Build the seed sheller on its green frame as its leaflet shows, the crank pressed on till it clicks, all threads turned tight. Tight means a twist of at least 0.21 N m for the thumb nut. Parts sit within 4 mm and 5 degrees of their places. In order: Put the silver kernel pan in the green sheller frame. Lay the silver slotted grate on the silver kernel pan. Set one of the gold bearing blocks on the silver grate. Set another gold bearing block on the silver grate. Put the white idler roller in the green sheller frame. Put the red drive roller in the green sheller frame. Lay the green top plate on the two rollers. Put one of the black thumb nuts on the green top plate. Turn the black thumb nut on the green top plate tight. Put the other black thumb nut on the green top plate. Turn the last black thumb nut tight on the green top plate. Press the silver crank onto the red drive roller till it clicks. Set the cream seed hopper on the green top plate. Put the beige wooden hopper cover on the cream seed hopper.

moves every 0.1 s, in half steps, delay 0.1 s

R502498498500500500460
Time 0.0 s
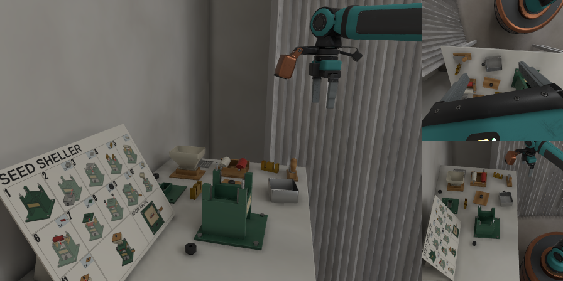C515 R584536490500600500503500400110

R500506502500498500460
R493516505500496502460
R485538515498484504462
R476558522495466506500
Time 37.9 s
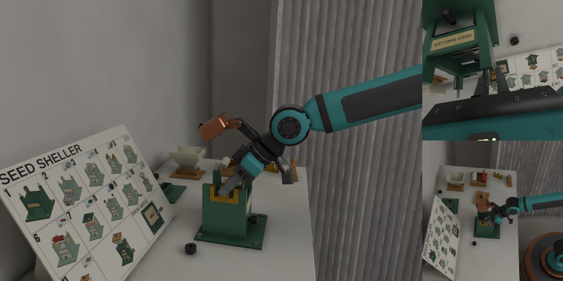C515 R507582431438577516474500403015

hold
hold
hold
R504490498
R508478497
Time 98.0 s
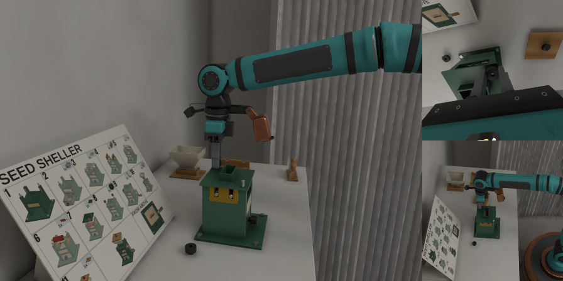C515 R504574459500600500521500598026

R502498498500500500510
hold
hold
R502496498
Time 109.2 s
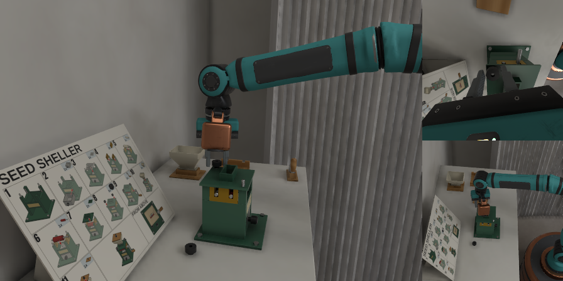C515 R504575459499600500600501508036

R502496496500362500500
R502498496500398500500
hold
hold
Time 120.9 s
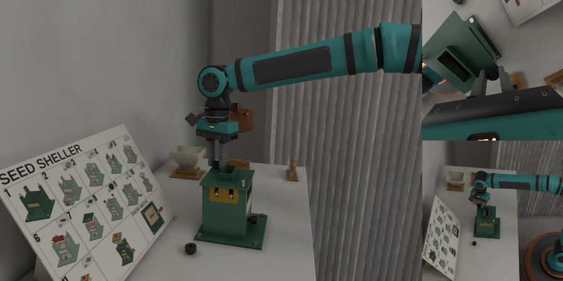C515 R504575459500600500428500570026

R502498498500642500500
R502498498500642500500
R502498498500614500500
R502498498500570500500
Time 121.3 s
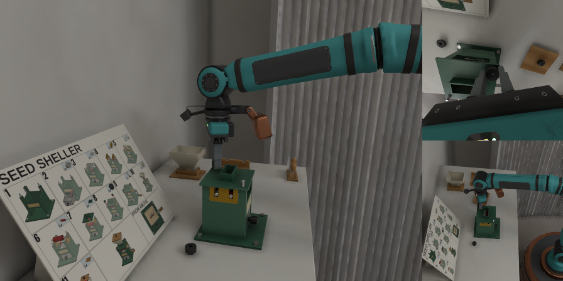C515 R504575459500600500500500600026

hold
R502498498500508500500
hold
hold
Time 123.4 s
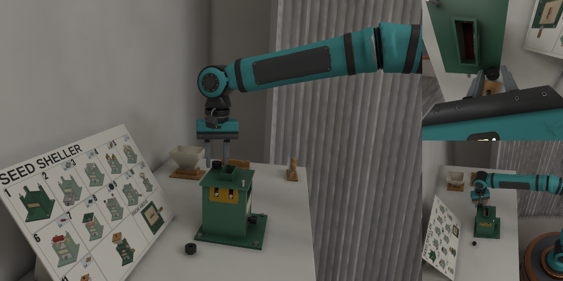C515 R504575460500600500401500486036

R502496498500358502500
R502496498500358502500
R500498498500356502500
R500498498500356502500
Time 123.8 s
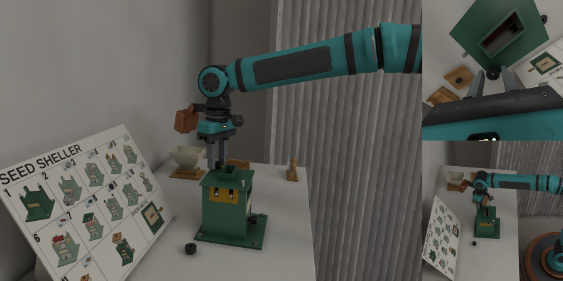C515 R504575460500600500442500418036

R500498498500356502500
R502496498500368500500
R502496498500406500500
hold
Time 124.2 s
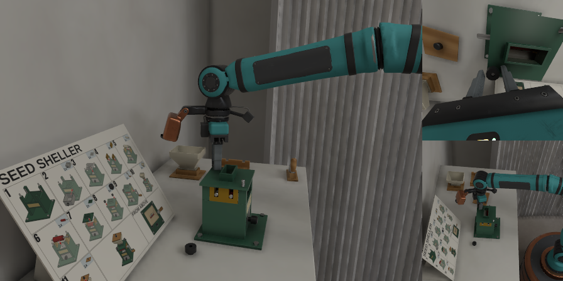C515 R504575459499600500517500402036

hold
hold
hold
R502498498500500500464
hold
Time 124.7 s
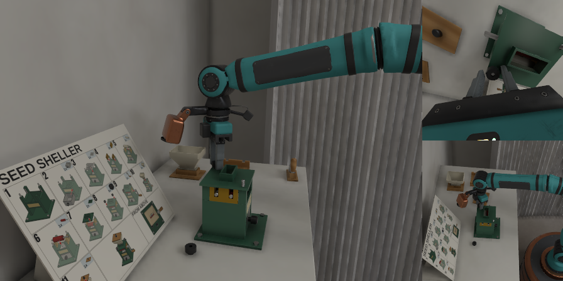C515 R504575459500600500530500405036

hold
hold
hold
R502498500500530500500
R502498500500574500500
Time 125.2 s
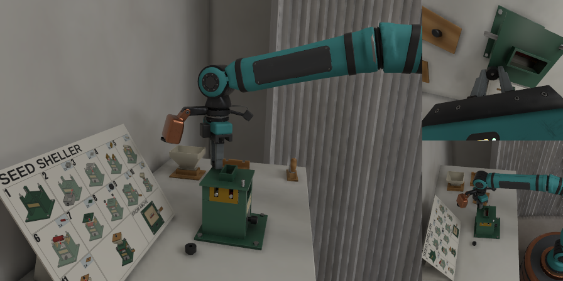C515 R504575459500600500531500405025

R502498500500616500500
R502498500500638500500
R502498500500646500500
R502498500500648500500
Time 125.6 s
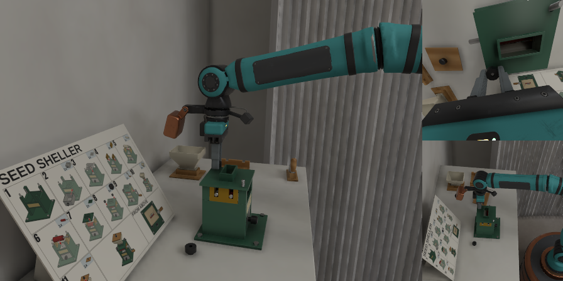C515 R504575459500600500470500405025

R504498500500648500500
R504498500500646500500
R504498498500646500500
R504498498500646500500
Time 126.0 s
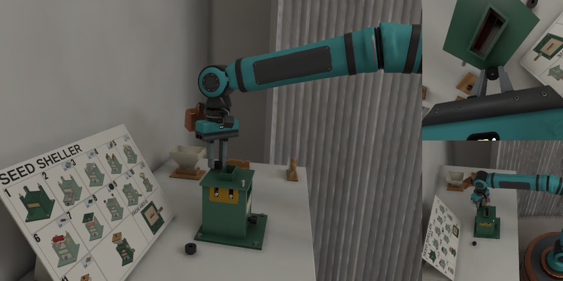C515 R504575459500600500409500458025

R504498498500646500500
R502498498500646500500
R502498498500646500500
R502498498500648500500
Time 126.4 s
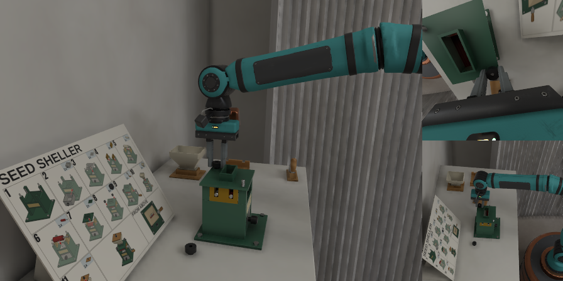C515 R504575459500600500407499538025

R502498498500644500500
R502498498500608500500
hold
R502498498498526500500
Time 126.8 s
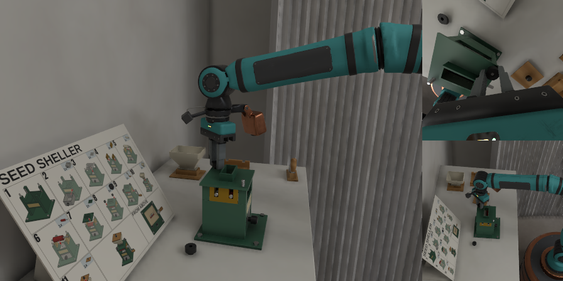C515 R504575459500600501455499589026

hold
hold
hold
R502498498500504500510
R502498498500502500509
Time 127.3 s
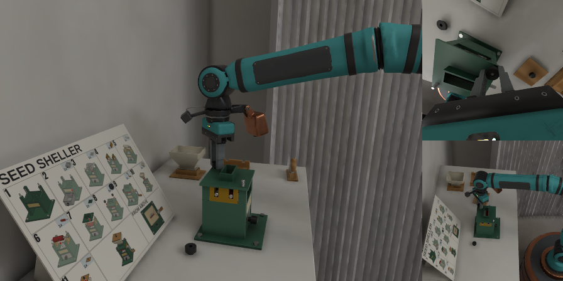C515 R504575459500600500460500592026

hold
hold
R502490498
R502476498
R500454496500498500500
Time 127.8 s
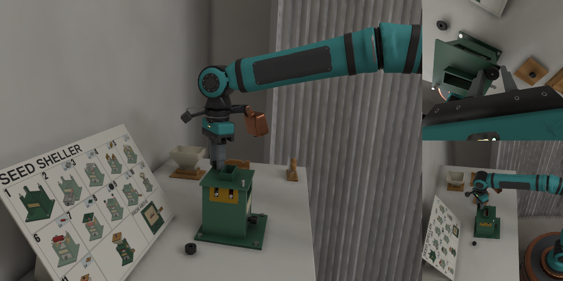C515 R504575459500600500461500592035

R499430492500492500500
R494414475500476500510
R485412450500454502500
R477426426500434502500
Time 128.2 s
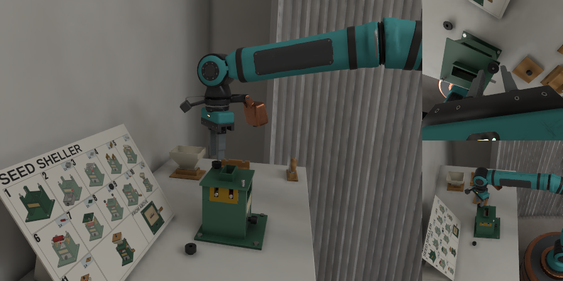C515 R504566458500600500457500590037

R471448407500422500500
R465470396500416500500
R464488392500416500500
R464504392500416502500
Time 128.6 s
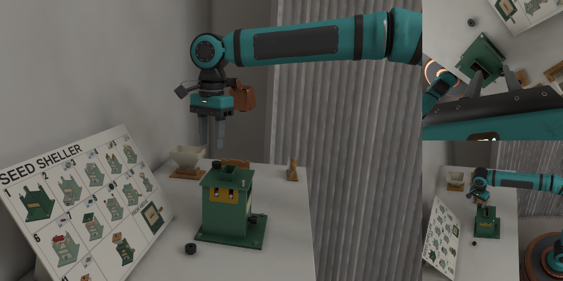C515 R499557445500600500425500566045

R466520394500416502500
R467540403500416502500
R472560413500416500500
R477578428500418500500
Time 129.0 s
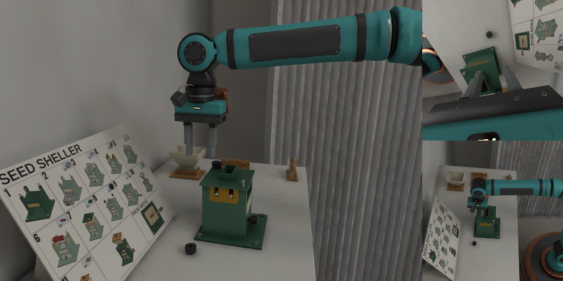C515 R493559428500600501403500524045

R481592442498418500500
R486600457498418500500
R491606469498416500500
R494610477500420502500
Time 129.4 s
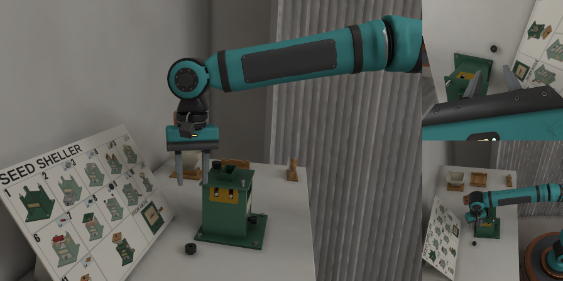C515 R489573418500600500403500477045

R498616484500428502500
R499608490500444502500
R501588494500466502500
R502558498500484502500
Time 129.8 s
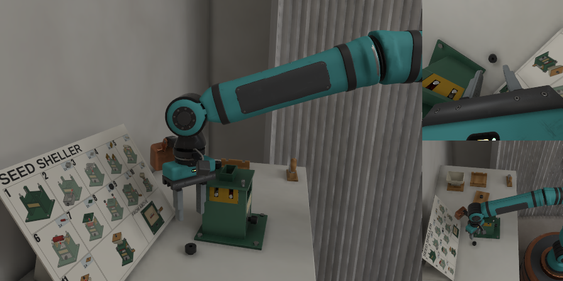C515 R488594415500600500423500437045

R502530498
hold
hold
hold
